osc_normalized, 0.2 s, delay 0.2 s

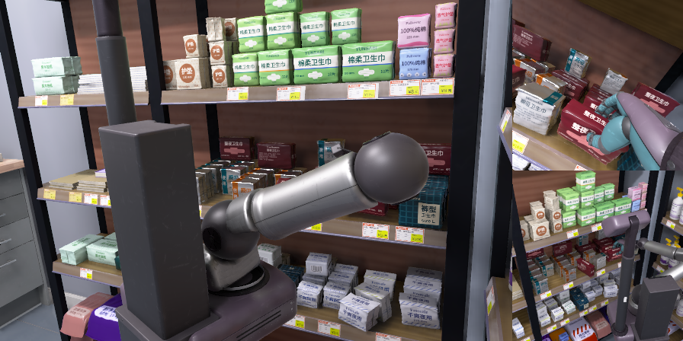R 542 18 981, 22 40 -89, 85 37 38, 29, tips 16 24 125, 21 68 125, 4 68 125, -13 64 122, -28 65 109. Base. Camera -391 -607 1330, 64 73 -25, 74 -67 -7

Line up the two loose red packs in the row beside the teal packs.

[0.093, 0.019, -0.006, 0.037, -0.062, 0.030, 0.71, -0.002, -0.007, 0.000, 0.000, 0.000, 0.000, 0.000, 0.000, 0.000, 0.000, 0.000, 0.000, 0.000, 0.000, 0.000, 0.000, 0.000, 0.000]
